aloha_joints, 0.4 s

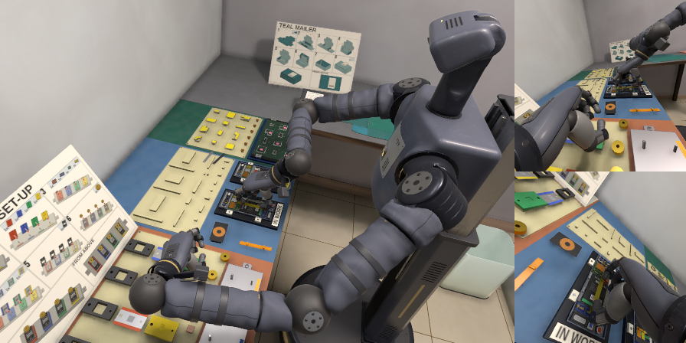R joints 65 9 -88 108 28 -99 91, 455 67 22, 2 -2 -100, 100 1 2, 29, tips 15 17 108, 16 77 109, 6 44 67, -10 42 60, -21 41 54. L joints 40 37 -9 58 102 -106 -54, 520 309 69, -34 -53 -78, -43 82 -38, 4, tips 18 -34 107, 18 -61 108, 6 -43 73, -10 -40 66, -21 -39 59. Torso joints 642. Base. Camera 330 800 790, 13 -75 -65, -96 -25 10
[0.695, 0.647, -0.150, 1.009, 1.786, -1.849, -0.941, 0.04, 0.018, -0.034, 0.107, 0.018, -0.061, 0.108, 0.006, -0.043, 0.073, -0.010, -0.040, 0.066, -0.021, -0.039, 0.059, 1.134, 0.152, -1.543, 1.877, 0.480, -1.727, 1.596, 0.30, 0.015, 0.017, 0.108, 0.016, 0.077, 0.109, 0.006, 0.044, 0.067, -0.010, 0.042, 0.060, -0.021, 0.041, 0.054, 0.642, 0.000, 0.000, 0.000]

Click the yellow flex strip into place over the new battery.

[0.695, 0.647, -0.150, 1.010, 1.786, -1.849, -0.941, 0.04, 0.018, -0.034, 0.106, 0.018, -0.061, 0.108, 0.006, -0.044, 0.073, -0.010, -0.040, 0.066, -0.021, -0.040, 0.059, 1.124, 0.144, -1.542, 1.860, 0.478, -1.726, 1.605, 0.29, 0.016, 0.017, 0.108, 0.016, 0.075, 0.109, 0.006, 0.044, 0.067, -0.010, 0.042, 0.059, -0.022, 0.041, 0.053, 0.642, 0.000, 0.000, 0.000]
